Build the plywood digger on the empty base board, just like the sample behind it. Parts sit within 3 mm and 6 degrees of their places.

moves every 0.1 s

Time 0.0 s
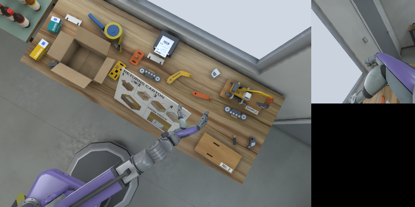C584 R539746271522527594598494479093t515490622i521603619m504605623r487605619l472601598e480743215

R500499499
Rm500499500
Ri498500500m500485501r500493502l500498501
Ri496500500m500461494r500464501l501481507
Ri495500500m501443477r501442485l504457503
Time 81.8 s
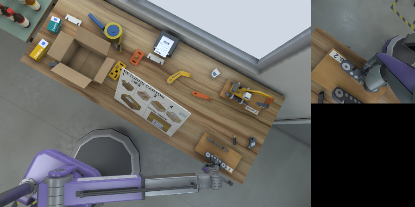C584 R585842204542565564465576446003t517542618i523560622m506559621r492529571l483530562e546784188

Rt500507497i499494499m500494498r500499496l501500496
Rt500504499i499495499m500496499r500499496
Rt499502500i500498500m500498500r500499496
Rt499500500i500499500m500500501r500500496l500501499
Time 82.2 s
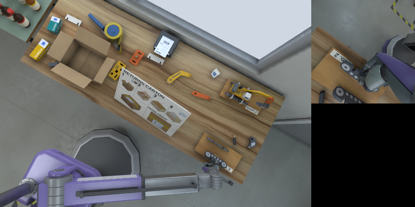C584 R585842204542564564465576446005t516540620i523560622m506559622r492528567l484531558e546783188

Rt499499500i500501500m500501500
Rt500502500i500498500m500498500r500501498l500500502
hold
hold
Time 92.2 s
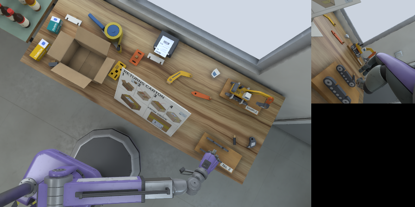C584 R571813216548587510540469586017t515531622i523564623m506563623r492531578l482532570e515772185

R477460515503501489500
R475457517503500494500
R475456518503499500500
R475458518502499504500
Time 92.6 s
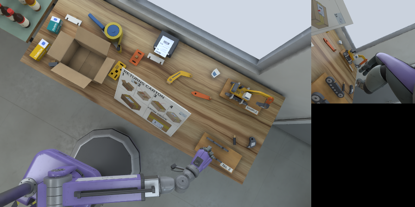C584 R562795223556582512538462584017t515531622i523564623m506563623r492531578l482532570e501761190

R477461517501498505500
R480466515501499504500
R485475510501499502500
R491485506501499500500
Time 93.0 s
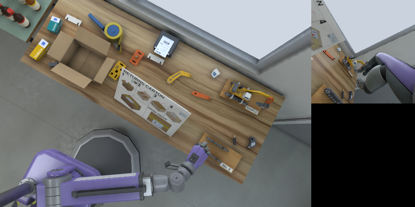C584 R553781229551585514539463584017t515531622i523564623m506563623r492531578l482532570e495749194

R496494502
R499498501
hold
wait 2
Rt499497501i500505500m500498499
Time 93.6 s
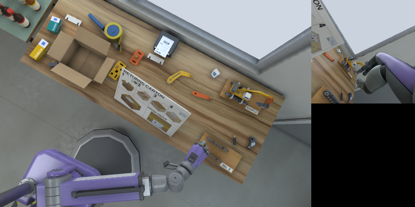C584 R552780229551585515538462584017t515531622i523564623m506563623r492531578l482532570e494748194

Rt499485503i498518501m499492495
Rt500472502i498530498m499480481
Rt501469500i495532495m500479473
Rt501473498i495522495m501485474
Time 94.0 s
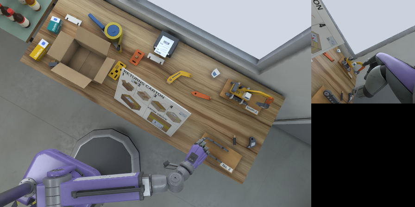C584 R552780229551585515538462584052t515502624i520597621m505542600r492531578l482532570e494748194

Ri495511496m501492484
hold
Rm500498495
hold
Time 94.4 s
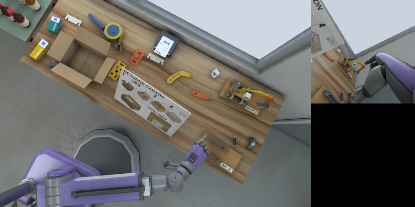C584 R552780229551585515538462584065t515490622i516603619m506537588r492531578l482532570e494748194

B500503500
B501507500
B502513500
B503519500
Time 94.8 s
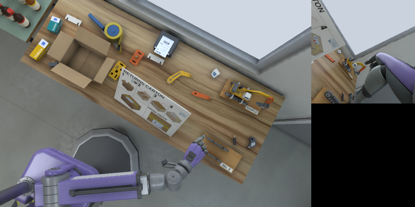C584 R550780231551585515538462584065t515490622i516603619m506536587r492531578l482532570e492748196

B504526500
B505531500
B506536500
B507541500
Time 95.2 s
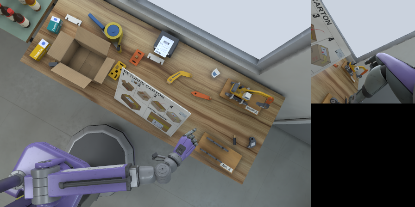C584 R538780239551585515538462584065t515490622i516603619m506536587r492531578l482532570e481748203

B508546500
B508551500
B509554500
B509558499
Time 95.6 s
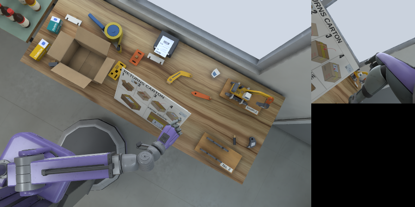C584 R519780252551585515538462584065t515490622i516603619m506536587r492531578l482532570e464748215

B510562499
B511565500
B511568500
B511569500
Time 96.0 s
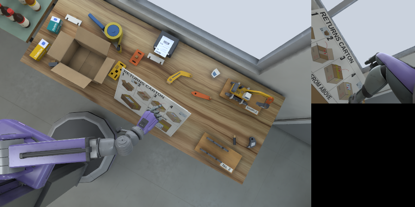C584 R496780268551585515538462584065t515490622i516604619m506536587r492531578l482532570e441748231

B511572500
B512574500
B512574500
B512574500
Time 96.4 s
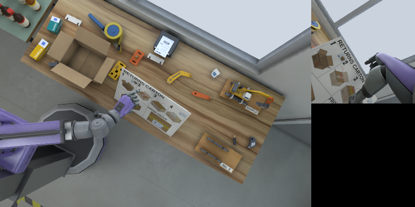C584 R470780287551585515538462584065t515490622i516604619m506536587r492531578l482532570e415748249

B512574499
B512574499
B512573500
B511572500
